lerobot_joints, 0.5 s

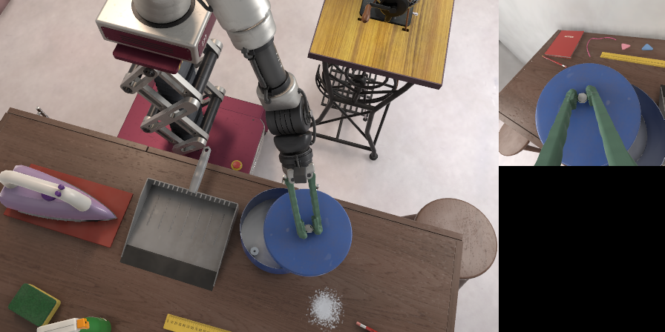R joints 45 48 12 105 -136 29 -33, 556 -472 146, 41 -63 -66, -84 -54 -1, 17. Torso joints 299. Camera 490 -718 1038, -11 36 -92, 96 29 0
{"j1.pos": 45.5, "j2.pos": 48.1, "j3.pos": 11.6, "j4.pos": 104.9, "j5.pos": -136.0, "j6.pos": 29.0, "j7.pos": -32.8, "grip.pos": 18, "t1.pos": 298.6}

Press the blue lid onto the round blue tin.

{"j1.pos": 52.9, "j2.pos": 47.1, "j3.pos": 15.4, "j4.pos": 112.8, "j5.pos": -146.0, "j6.pos": 32.6, "j7.pos": -27.0, "grip.pos": 0, "t1.pos": 298.6}
